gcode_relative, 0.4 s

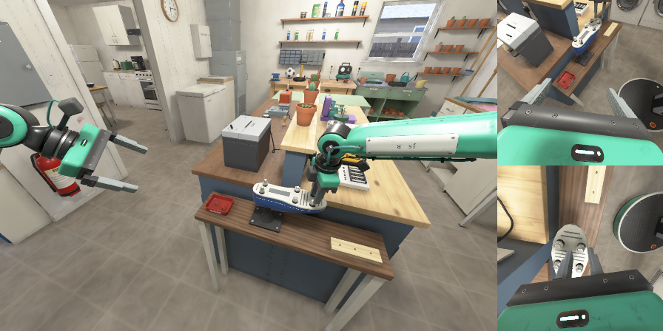R 591 -160 214, 9 1 -100, -99 -8 -9, 29. L 470 324 373, 41 -64 -65, -91 -26 -32, 110. Base. Camera 144 12 618, 83 9 -56, 11 -99 0

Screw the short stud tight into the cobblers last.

T1 G91 G1 X-18.0 Y-3.3 Z31.4 A-4.8 B-25.5 C15.7 S77.1
T2 G91 G1 X-0.5 Y0.2 Z0.2
